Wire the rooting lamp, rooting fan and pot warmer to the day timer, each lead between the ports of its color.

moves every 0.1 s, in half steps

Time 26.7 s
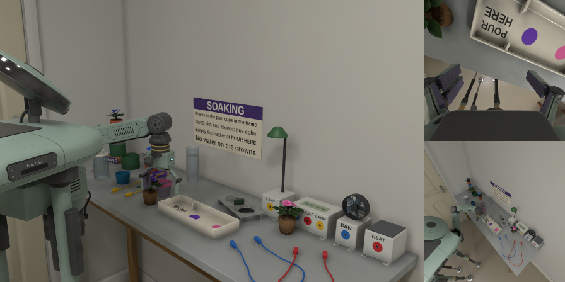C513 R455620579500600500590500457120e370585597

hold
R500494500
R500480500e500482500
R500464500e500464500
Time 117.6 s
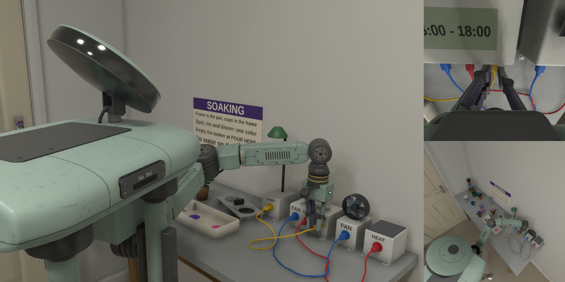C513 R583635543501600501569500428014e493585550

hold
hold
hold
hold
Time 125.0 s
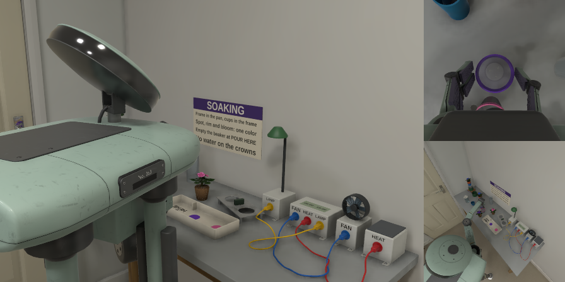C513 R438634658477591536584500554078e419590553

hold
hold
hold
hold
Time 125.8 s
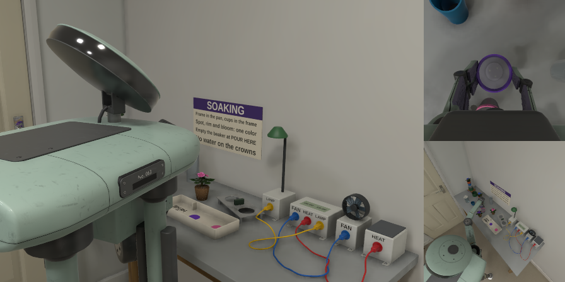C513 R439632661478591536584500554063e422590554

R511496550
R509510541
R505516523501500501529
R501510510
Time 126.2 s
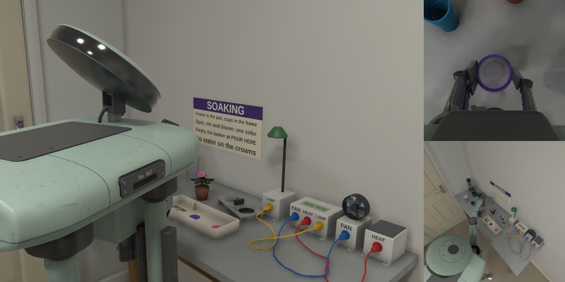C513 R440634668477591535584500554066e435592559

hold
R501500501500500500500
hold
hold
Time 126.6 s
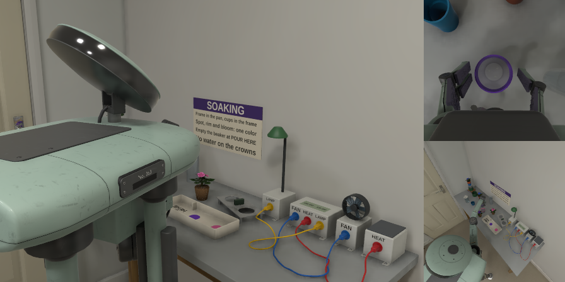C513 R440634668477591536584500554092e436592559

R500498500
R502480496
R504460493
R506446492
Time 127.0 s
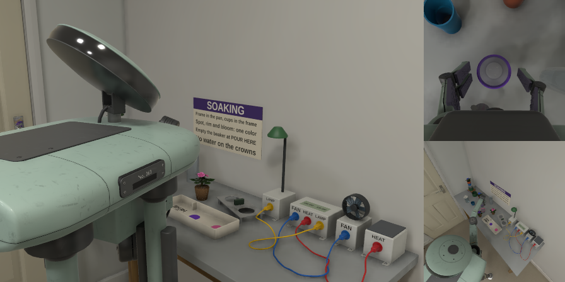C513 R441629667477591536584500554092e436590558

R504450493
R503468494
R501488499
R500498500
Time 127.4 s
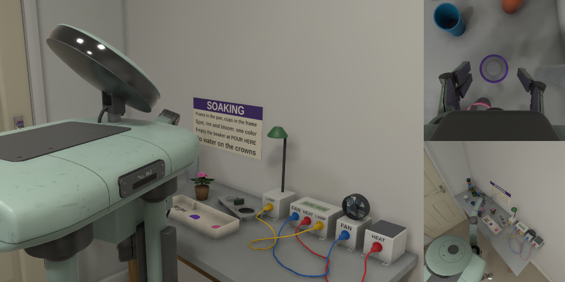C513 R441623666477591536584500554092e438587558

hold
R500500500
hold
R501498499500500500528
R513490488499506499500
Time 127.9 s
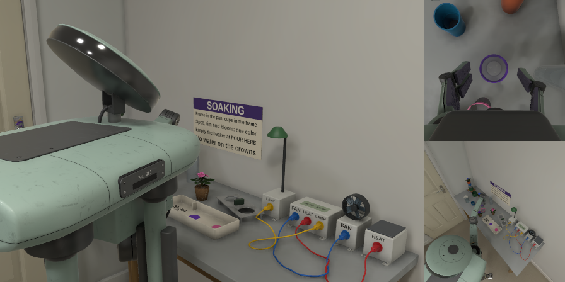C513 R442623666477591536584500554093e438587558

R526478472496512498500
R544464453493522496500
R557458441490530496500
R562462438487534495500
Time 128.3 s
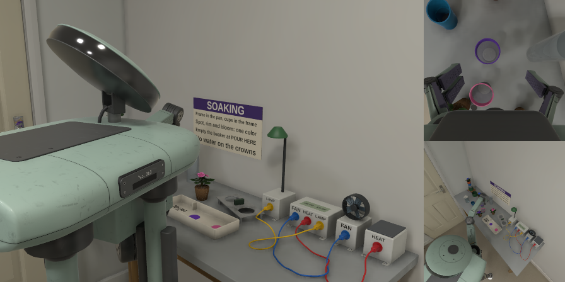C513 R451615656486593534592500538120e429582554

R562470446486534494500
R559484455485536493500
R558490459483536494500
R553494463483536497500
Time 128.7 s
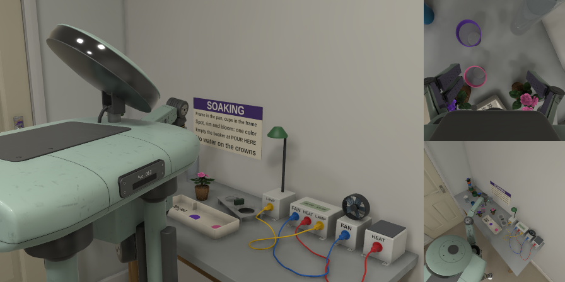C513 R463612647497596527599499514120e427580553

R555496465483536497500
R552496465484534498500
R552496465484534498500
R553498463484536501500
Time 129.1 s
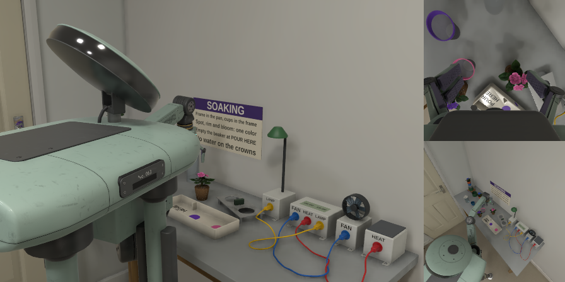C513 R474611640503599516599499489120e431580554

R553502463483534502500
R555508465481534507500
R552516465483530508500
R546518470486526505500
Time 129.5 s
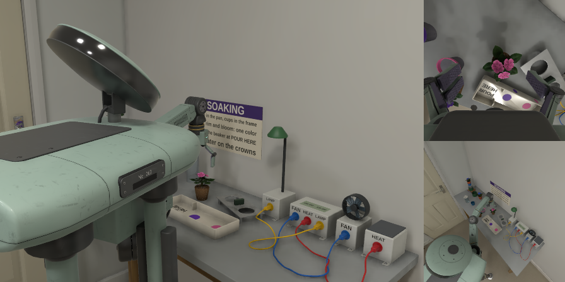C513 R485613632501600504594500467120e439580556

R535516475490518504500
R517510486494510503500
R509506495
hold
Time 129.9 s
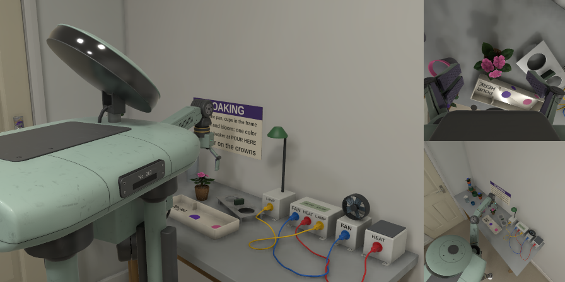C513 R489615630500600500592500460120e442581557

hold
hold
R500516500
R500534500
R499548501
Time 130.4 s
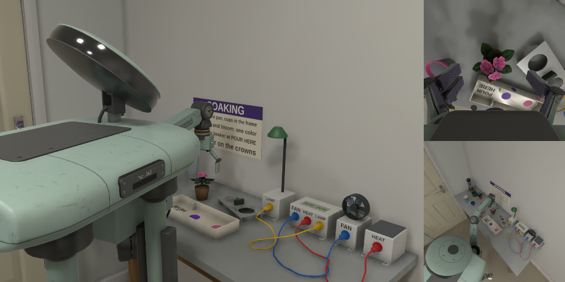C513 R489618630500600500592500461120e441583557

R500552500
R500558500
R500560500
R500560500
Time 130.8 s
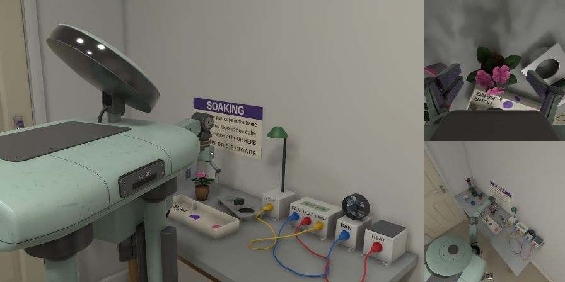C513 R489630630500600500592500461120e437589558

R500556500
R500546500
R500534500500500500485
hold
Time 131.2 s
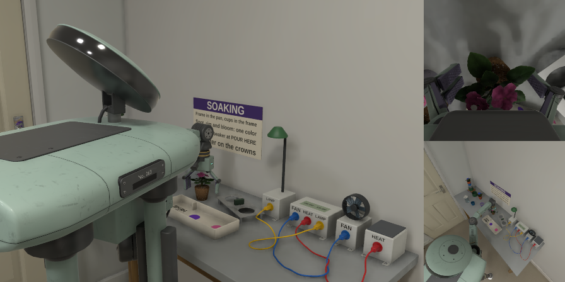C513 R489640630500600500592500461120e435593559

R500502500500500500470
R500486500
R500478500500500500465
R500474500
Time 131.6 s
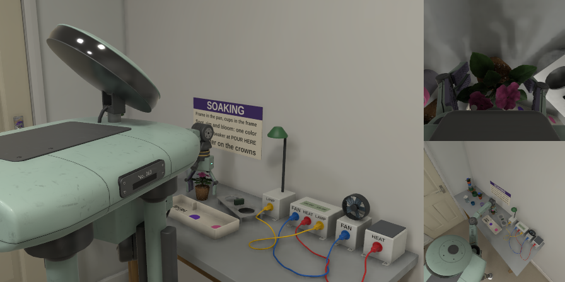C513 R489638630500600500592500461092e435593559

R500474500500500500472
R500478500
R500484500
R500490500500500500497
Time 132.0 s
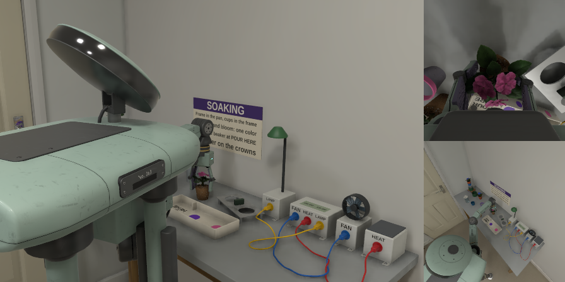C513 R489633630500600500592500461065e436590559

hold
hold
R500500500500500500494
hold
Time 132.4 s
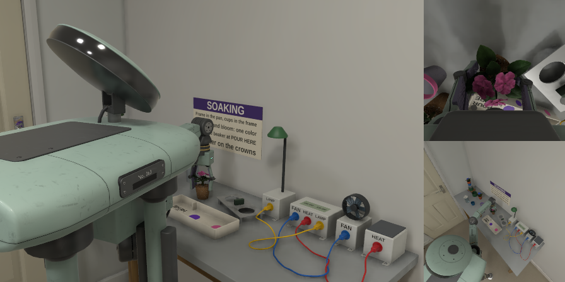C513 R489633630500600500592500461063e436590558

hold
hold
R500498500
R500484500
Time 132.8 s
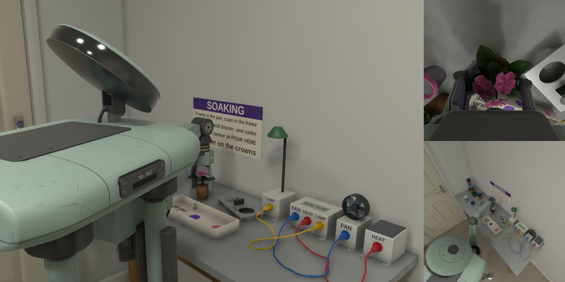C513 R489633630500600500592500461062e436590558

R500468500
R500452500
R500446500
R500450500
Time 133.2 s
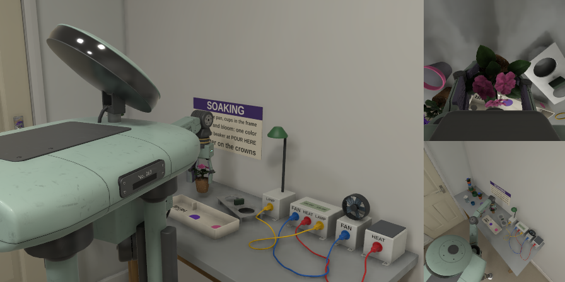C513 R489624630500600500592500461062e439586558

R501462499
R500478500
hold
hold
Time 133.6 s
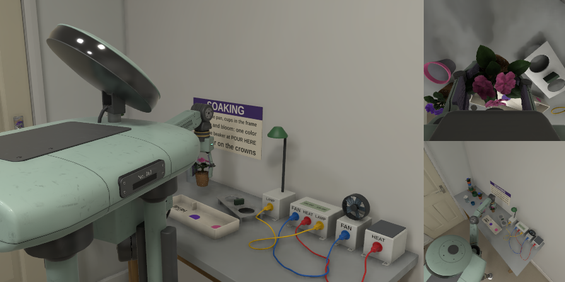C513 R489619630500600500592500461062e441583557

hold
hold
R512500480
R524498458500502500500
R533498436500504500500
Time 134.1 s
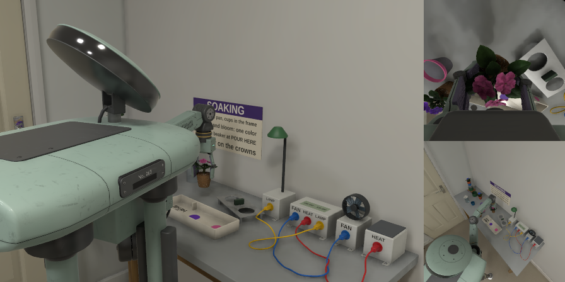C513 R491619626500600500592500460062e438583557

R540498423499504499500e466506493
R545498416499504499500
R546498415497504500500
R547496414497504500500
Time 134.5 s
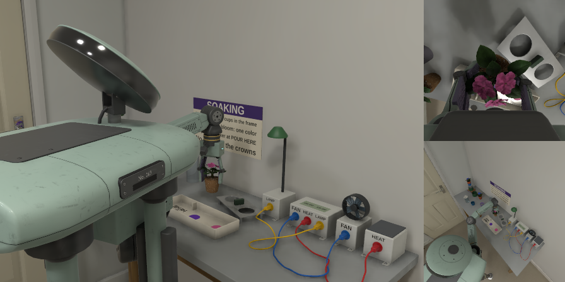C513 R500619609500600501590500457062e432583555

R546498418
R549498415499504499500
R547498419500506500500
R553498419500508500500
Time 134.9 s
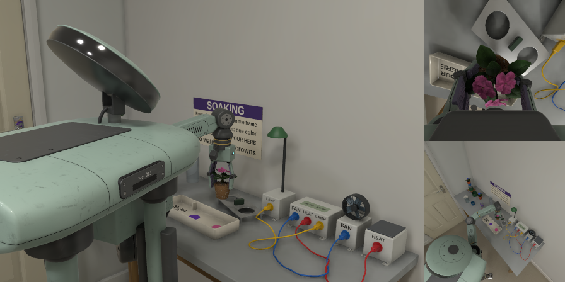C513 R509618592500600501589500455062e431582555

R559498422499508499500
R563500427499510499500
R564500431501512499500
R567500434501512499500
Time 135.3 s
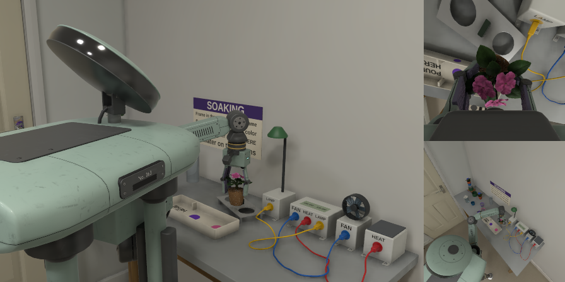C513 R522618577500600501586501449062e437581556

R570498434501514499500
R574500438500514497500
R574500447502514496500
R575500459503512497500
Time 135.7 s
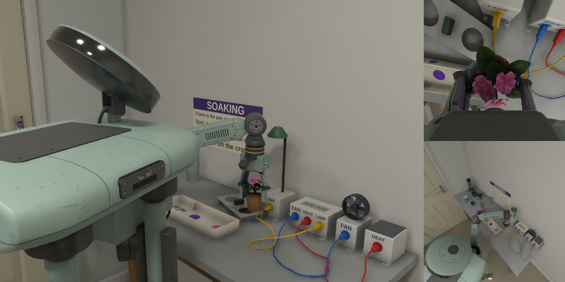C513 R537618564502600502580500441062e449580557

R570500478501510499500
R572500492501510499500
R566504500503508497500
R549514503503506497500
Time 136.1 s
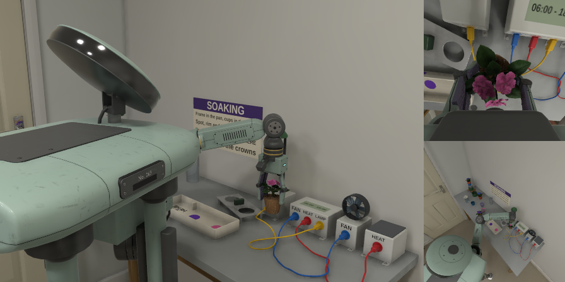C513 R552618561503600504576500435062e462579557

R525528503
R508534503
R501538501
R500538500
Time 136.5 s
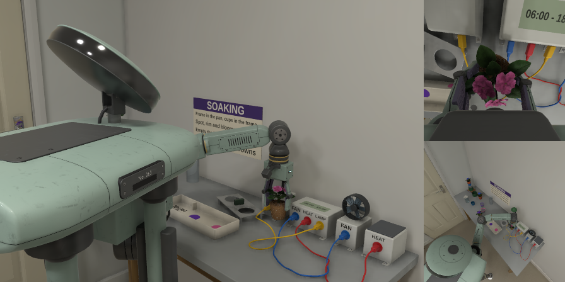C513 R555625562503600504575500434062e465582558

R499538499
R499534501
R499530501500500500511
R499518501
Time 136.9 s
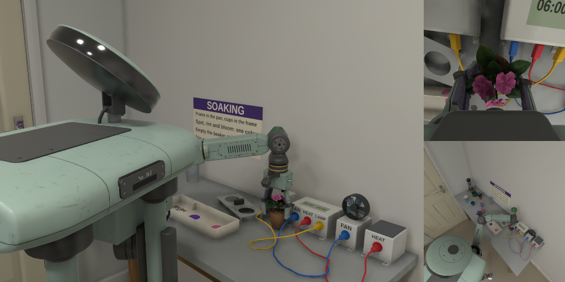C513 R555632562503600504575500434063e464586559

R497506503500500500524
R494500506
R490500507500500500526
R493498507
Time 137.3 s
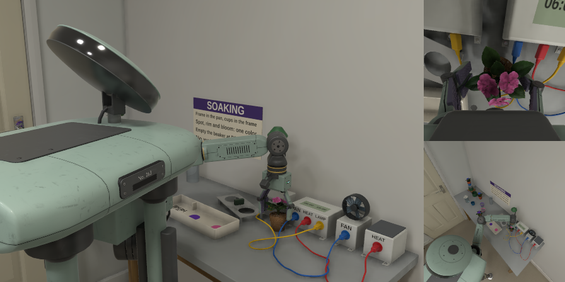C513 R554633563503600504575500434093e462586559

R494498506500500500527
hold
hold
hold
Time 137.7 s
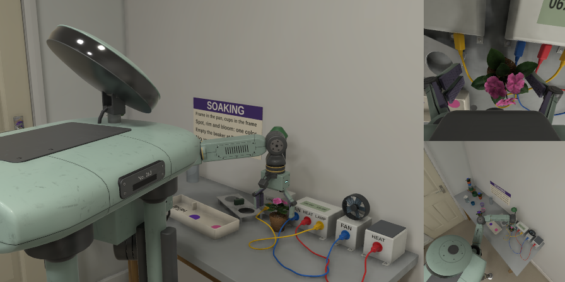C513 R553633563503600504575500434120e462586559

hold
hold
R500478500
R500454500
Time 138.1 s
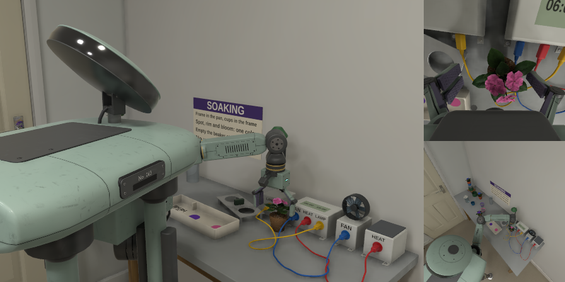C513 R553630563503600504575500434120e462586559

R500428500
R499416496
R493418479500500497500
R488430453497500494500
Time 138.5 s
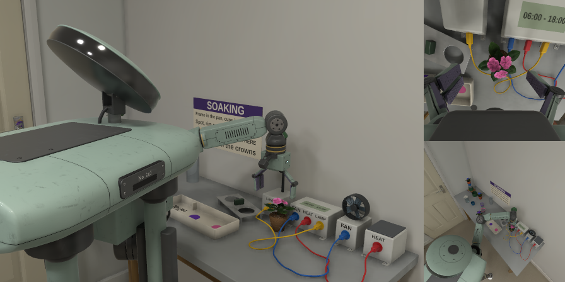C513 R552614561505600504575499434120e463578556

R482450426496500496500
R477468409496502496500
R478482416494502497500
R485488437
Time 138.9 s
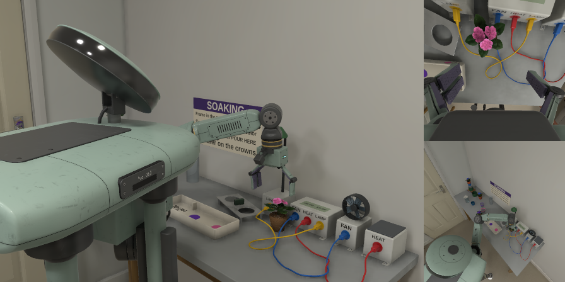C513 R548607544508600501575495434120e458574555

R491492464496500498500
R498498486
R500500497
hold
hold
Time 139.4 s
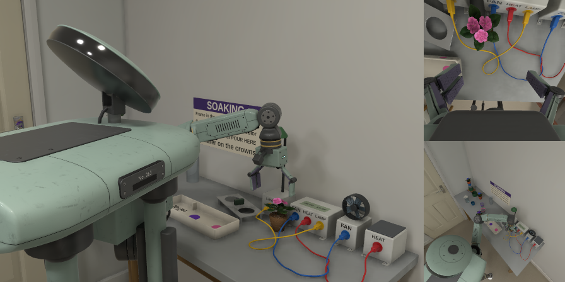C513 R547606541509600500575494434120e457574555

hold
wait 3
R501500501
hold
hold
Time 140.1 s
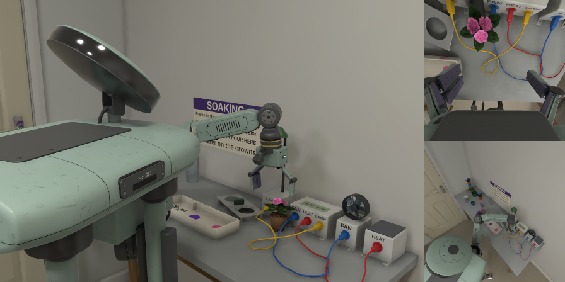C513 R548606541508600500575494434120e458574555

hold
hold
hold
hold
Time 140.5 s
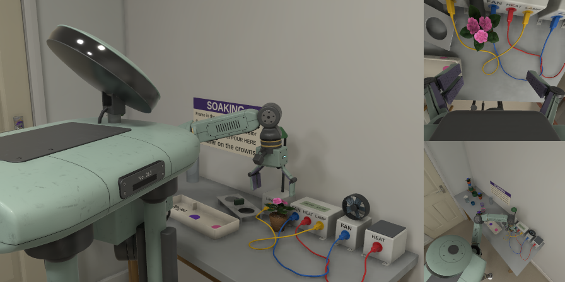C513 R547606541509600500575494434120e458574555

hold
hold
hold
hold
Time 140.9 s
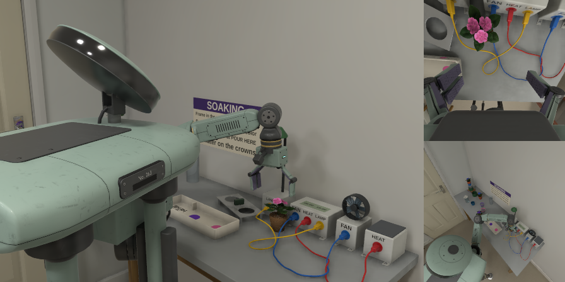C513 R547606541509600500575494434120e458574555

done
